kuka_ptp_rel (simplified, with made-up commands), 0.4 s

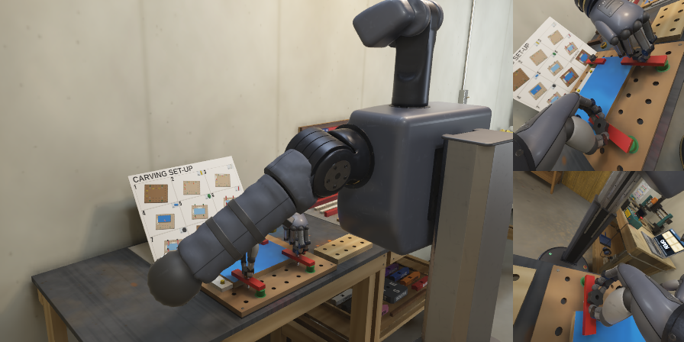R joints 63 18 -82 80 101 -92 -102, 415 -26 56, 1 0 -100, -95 30 -1, 25, tips 14 25 124, 24 65 125, 6 65 125, -10 40 63, -21 39 56. L joints 16 56 -48 133 24 -65 40, 389 171 56, -1 1 -100, -91 42 1, 25, tips 16 -27 124, 24 -67 125, 6 -68 125, -10 -40 63, -21 -39 57. Torso joints 790. Base. Camera -507 762 628, 79 -55 -26, -57 -82 0

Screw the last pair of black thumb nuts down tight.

R: PTP_REL {A1 -6.06, A2 10.90, A3 5.16, A4 13.16, A5 -6.80, A6 19.88, A7 33.32}
R: GRIP(10.1)
R: SET_index({index_x -0.4, index_y -1.1, index_z -0.6})
R: SET_middle({middle_x 0.1, middle_y -1.0, middle_z -0.3})
R: SET_ring({ring_x 0.1, ring_y -0.2, ring_z -2.7})
R: SET_little({little_x -0.6, little_y 0.1, little_z -2.3})
L: PTP_REL {A1 14.56, A2 5.08, A3 -9.26, A4 -10.35, A5 40.45, A6 13.31, A7 -53.78}
L: GRIP(10.2)
L: SET_thumb({thumb_x -0.9, thumb_y -2.9, thumb_z -0.5})
L: SET_index({index_x -0.5, index_y 1.2, index_z -0.1})
L: SET_middle({middle_x -0.1, middle_y 1.1, middle_z -0.6})
L: SET_ring({ring_x 0.1, ring_y 0.1, ring_z -2.8})
L: SET_little({little_x -0.5, little_y -0.6, little_z -2.5})
